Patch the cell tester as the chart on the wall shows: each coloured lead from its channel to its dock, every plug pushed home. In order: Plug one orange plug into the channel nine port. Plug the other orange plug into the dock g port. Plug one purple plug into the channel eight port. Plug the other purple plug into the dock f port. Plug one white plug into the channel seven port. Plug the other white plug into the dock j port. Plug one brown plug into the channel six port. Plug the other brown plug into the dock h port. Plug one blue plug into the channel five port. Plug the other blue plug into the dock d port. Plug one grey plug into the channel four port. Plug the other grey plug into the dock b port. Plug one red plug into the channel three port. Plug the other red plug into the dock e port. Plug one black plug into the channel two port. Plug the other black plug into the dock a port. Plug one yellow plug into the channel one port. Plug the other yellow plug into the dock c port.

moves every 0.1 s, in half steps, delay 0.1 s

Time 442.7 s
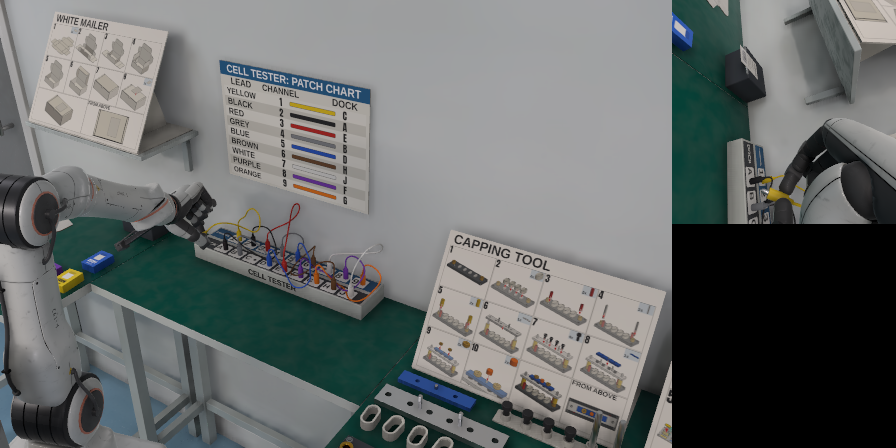C529 R422705610549581533472479594000t524552654i526579657m509564589r486561579l469559572e386610467

R559528522491522454500
R558536535485520451500
R555546543484520458500
R553548546486518468500
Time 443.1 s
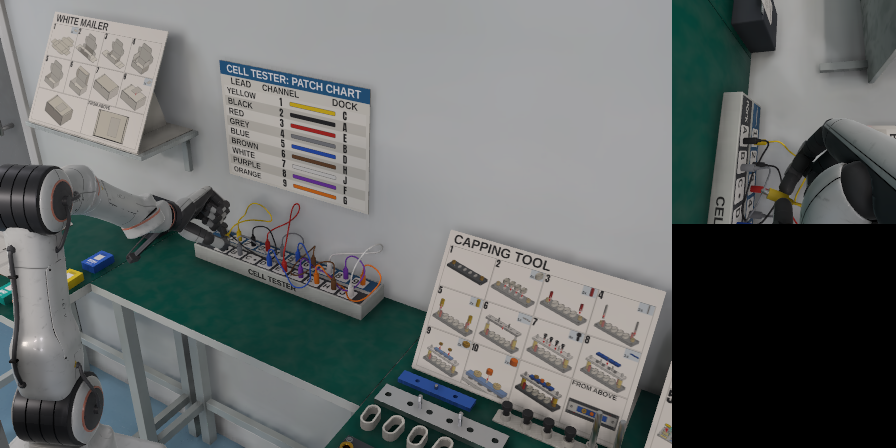C529 R436710613576562520483490598000t524552654i526579657m509564589r486561579l469559572e388612482

R547546543491512481500
R540538537497506492500
R528526526500504497500
R512512514t502511495i502489494
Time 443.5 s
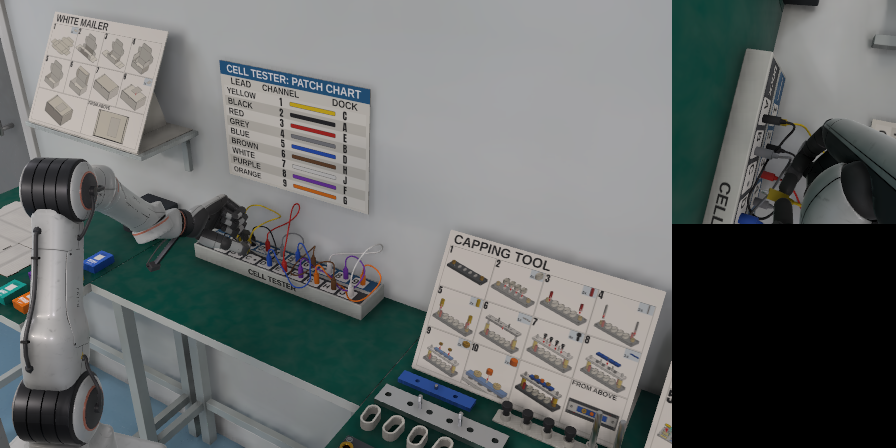C529 R447719622586550507492500600000t524552654i526579657m509564589r486561579l469559572e389619502

R502504504
hold
hold
hold
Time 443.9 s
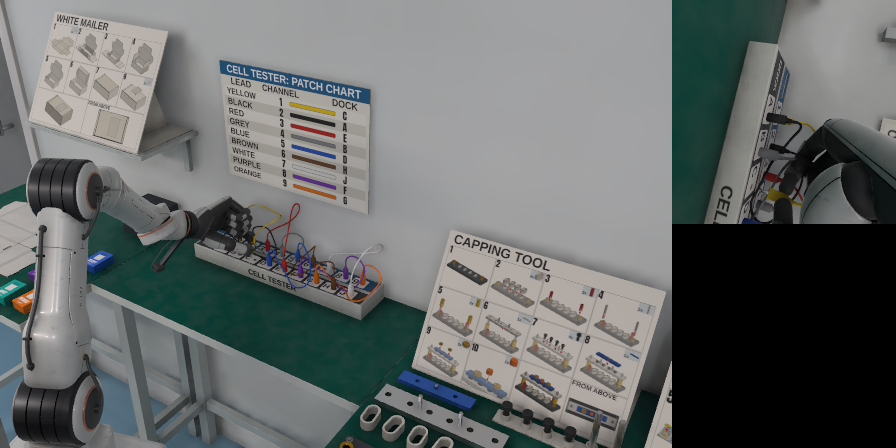C529 R448720623586550506493500600000t524552654i527579656m509564589r486561579l469559572e390621504

R506510503
R512520505
R510518504
R506510500
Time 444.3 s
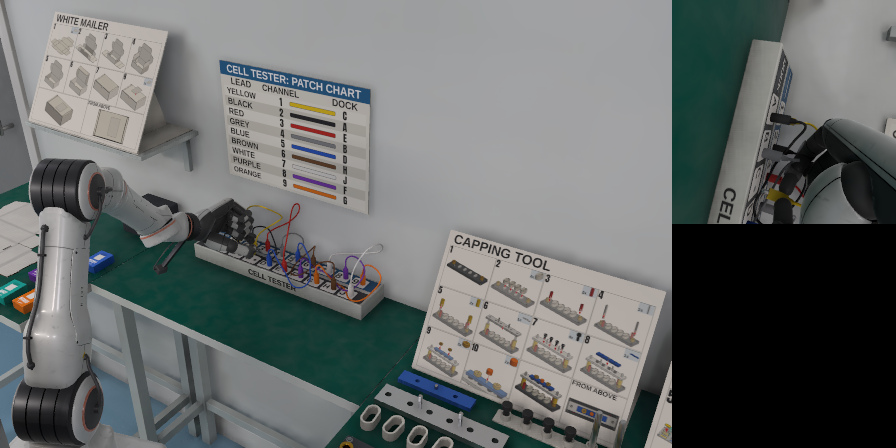C529 R449723624586550506493500600000t524552654i527579656m509564589r486561579l469559572e391622506

R503500500
R504500501
hold
R503500500
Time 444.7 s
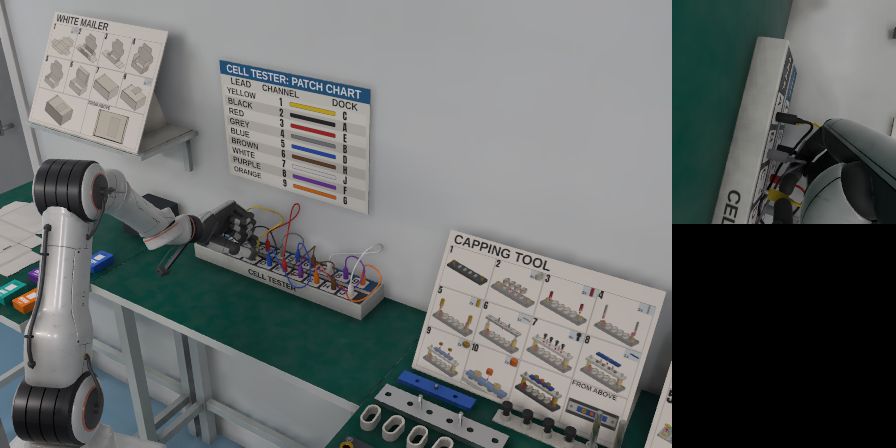C529 R450724625586550506493500600000t524552654i527579656m509564589r486561579l469559572e391623507

R501502499
R501506499
R500506497
R497506497
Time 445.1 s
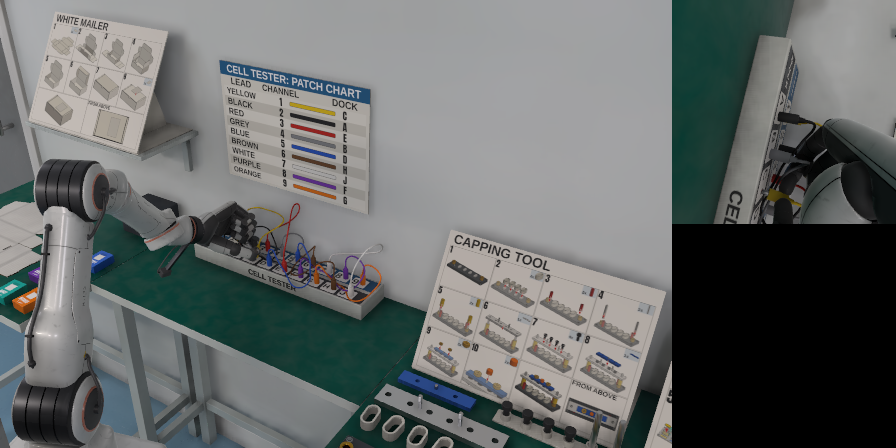C529 R451725625586550506493500600000t524552654i527579656m509564589r486561579l469559572e391623508

hold
R498504496
hold
hold
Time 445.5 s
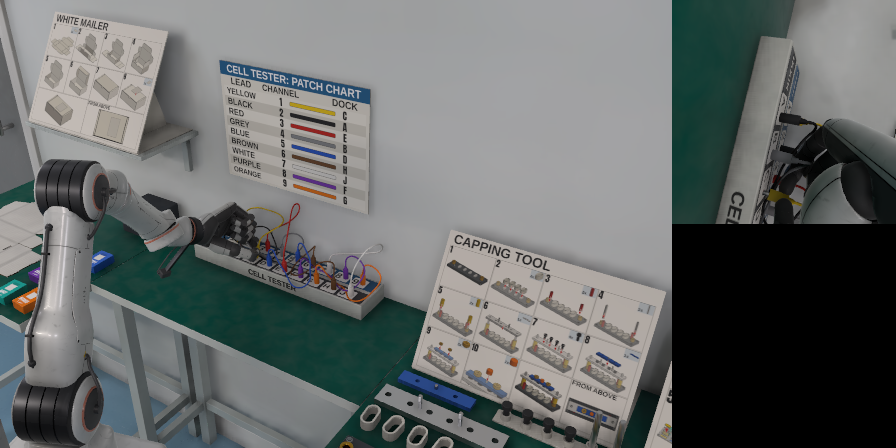C529 R450725625586550506493500600000t523552654i527579656m509564589r486561579l469559572e391623508

R493504493506502500500t503513494i502487493
R487504491508506500500t503515493i502485492
R488506492506504500500t503516493
R494510497
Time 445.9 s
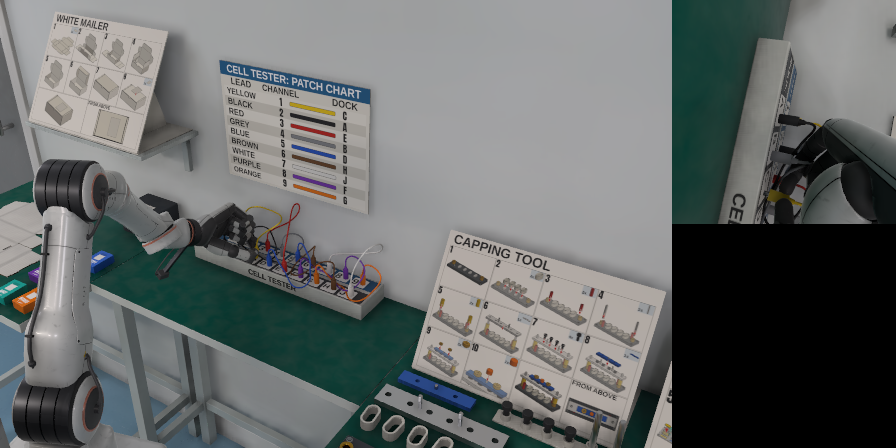C529 R449725624586550506495496600000t523552654i526578656m509564589r486561579l469559572e391623508

R497512497t504516492i503484491
R496516496500500500500
R496520496
R498522496
